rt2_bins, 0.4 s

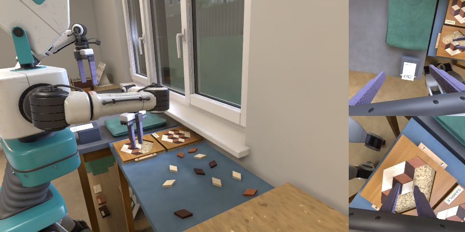R 439 14 32, 0 0 -100, 98 22 0, 40. L 400 347 316, 0 0 -100, 0 -100 0, 128. Base. Camera -97 -848 505, 64 69 -33, 72 -69 -6

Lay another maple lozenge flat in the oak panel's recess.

0 126 94 143 128 128 88 176 128 128 128 128 128 128 0 128 128 128
